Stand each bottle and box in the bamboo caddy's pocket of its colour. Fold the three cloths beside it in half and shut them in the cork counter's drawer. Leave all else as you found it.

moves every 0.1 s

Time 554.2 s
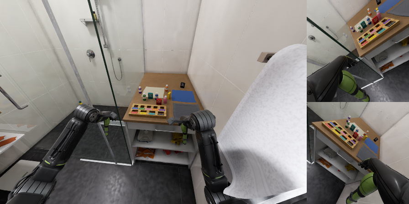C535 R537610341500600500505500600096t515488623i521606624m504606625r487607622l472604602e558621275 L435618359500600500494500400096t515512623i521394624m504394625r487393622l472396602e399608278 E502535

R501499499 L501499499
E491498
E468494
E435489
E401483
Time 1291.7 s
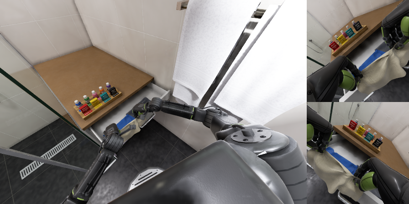C550 R470654350484598494417490555001t516540623i521555625m504556625r487550622l472552609e569604313 L443654320500599514560511421000t513459621i521455624m504446624r488453621l473451610e421625227 E475550

hold
hold
hold
hold
hold
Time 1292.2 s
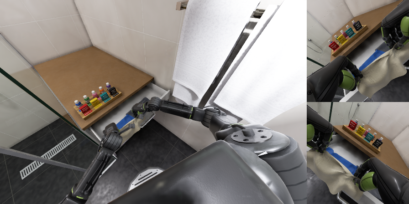C550 R469654351484599494417489555001t516540623i521555625m504556625r487550622l472552609e569604313 L442654320500599514560511421000t513459621i521455624m504446624r488453621l473451610e420625228 E475550

R499500499 L499499499
L499500499
R499499499
L499499499
hold
hold
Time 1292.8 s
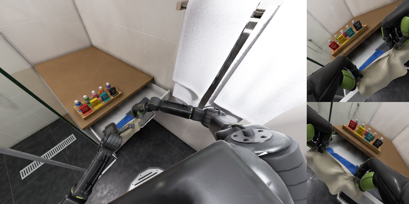C550 R469654351484599494417489555001t516540623i521555625m504556625r487550622l472552609e568604313 L442654321500599514560511421000t513459621i521455624m504446624r488453621l473451610e420625228 E475550

hold
hold
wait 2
R497500501499500500500 L497500502
R494500503499500499500 L494500504499500499500
R490501506 L491501506e493496507
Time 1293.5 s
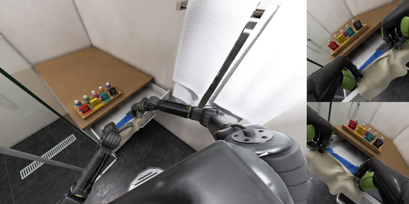C550 R467654352484599493417491555001t516540623i521555625m504556625r487550622l472552609e566604314 L440654322501599513560509421000t513459621i521455624m504446624r488453621l473451610e419625229 E475550

R488501508499500498500 L488501508499500499500
R488502508 L488503508499500498500
R490504506499501499500 L489504507499500498500
R491507505500501499500 L491507506
R492509505500500499500 L492509505
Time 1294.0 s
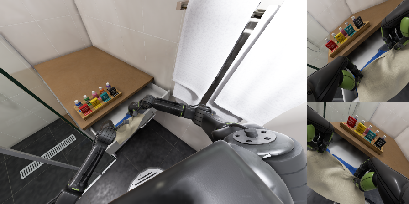C550 R462658356487599492417494556001t516540623i521555625m504555625r487550622l472552609e558604316 L435658326503599511560506420000t513459621i521455624m504446624r488453621l473451610e417623231 E475550

R493510505 L492510504499500500500
R493511505 L493511504
R494512504500500499500 L494511504500500499500
R494512503 L494512504
R494512503 L494512503
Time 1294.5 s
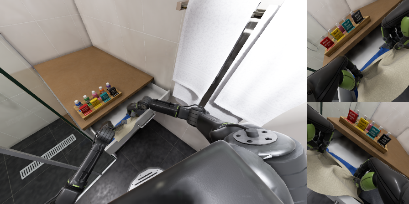C550 R458665359488599491417495556000t516540623i521555625m504555625r487550622l472552609e552605316 L431665329504599510560505420000t513459621i521455624m504446624r488453621l473451610e416623232 E475550

R495512503 L495512503
R495512503 L495512503
R495512503 L495512503
R494511504 L494512504
R493510505 L493511505
